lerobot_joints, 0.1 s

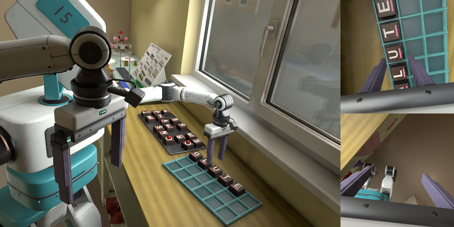R joints 155 28 -125 83 -37 102 -137, 401 -183 369, 0 0 -100, 0 -100 0, 128. L joints 85 71 -76 88 -92 96 -11, 472 462 87, 6 -2 -100, -46 -89 -1, 56. Torso joints 276. Base. Camera 717 -503 726, -41 81 -42, 87 49 10
{"right_j1.pos": 155.2, "right_j2.pos": 27.6, "right_j3.pos": -125.1, "right_j4.pos": 82.9, "right_j5.pos": -36.5, "right_j6.pos": 101.7, "right_j7.pos": -137.5, "right_grip.pos": 100, "left_j1.pos": 85.1, "left_j2.pos": 71.4, "left_j3.pos": -75.6, "left_j4.pos": 87.6, "left_j5.pos": -91.8, "left_j6.pos": 96.2, "left_j7.pos": -11.4, "left_grip.pos": 44, "t1.pos": 275.7, "forward.pos": 0.0, "left.pos": 0.0, "turn_left.pos": 0.0}

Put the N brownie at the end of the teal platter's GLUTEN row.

{"right_j1.pos": 155.2, "right_j2.pos": 27.6, "right_j3.pos": -125.2, "right_j4.pos": 82.9, "right_j5.pos": -36.6, "right_j6.pos": 101.6, "right_j7.pos": -137.5, "right_grip.pos": 100, "left_j1.pos": 83.2, "left_j2.pos": 81.7, "left_j3.pos": -74.4, "left_j4.pos": 96.2, "left_j5.pos": -89.1, "left_j6.pos": 94.6, "left_j7.pos": -13.9, "left_grip.pos": 44, "t1.pos": 275.7, "forward.pos": -0.1, "left.pos": -0.1, "turn_left.pos": 0.0}
